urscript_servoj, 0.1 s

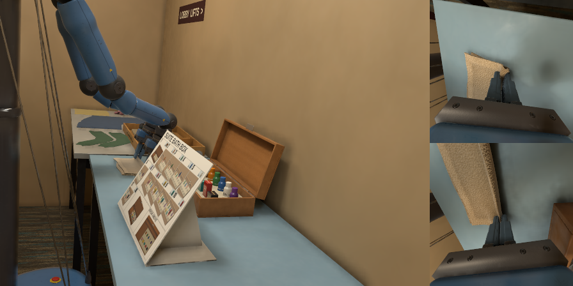R joints -27 25 45 9 -88 114, 428 1 847, -33 0 -94, 94 2 -33, 5. L joints -2 13 64 1 -97 -87, 423 202 848, -34 -1 -94, 94 2 -34, 10. Torso joints 845. Base. Camera 65 -1679 1344, 36 91 -20, 93 -34 11
servoj([-0.4757, 0.4408, 0.7930, 0.1494, -1.5421, 1.9972]) # right
rq_move(241) # right
servoj([-0.0291, 0.2266, 1.1222, 0.0178, -1.6947, -1.5206]) # left
rq_move(229) # left
set_torso([0.845])
set_base([0.000, 0.000, 0.0000])

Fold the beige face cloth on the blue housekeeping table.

servoj([-0.4743, 0.4461, 0.7826, 0.1524, -1.5444, 1.9950]) # right
rq_move(184) # right
servoj([-0.0295, 0.2263, 1.1231, 0.0176, -1.6944, -1.5203]) # left
rq_move(175) # left
set_base([0.000, 0.000, -0.0002])
